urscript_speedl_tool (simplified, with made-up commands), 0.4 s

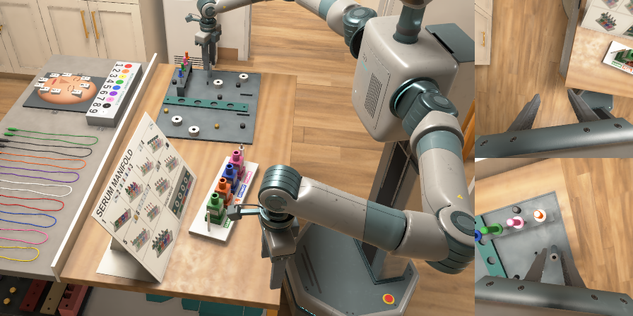R -101 1112 1737, 0 100 0, 51 0 86, 36. L 89 904 596, 0 100 0, -19 0 98, 71. Base. Camera 1181, 1 69 72, 100 -2 0

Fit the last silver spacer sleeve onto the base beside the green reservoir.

right: speedl(in_tool([-0.001, -0.001, -0.001, 0.00, -0.01, 0.00]), a=5)
right: rq_move(227)
left: speedl(in_tool([0.000, 0.000, 0.000, 0.00, 0.00, 0.00]), a=5)
left: rq_move(114)
set_base([0.000, 0.000, 0.000])
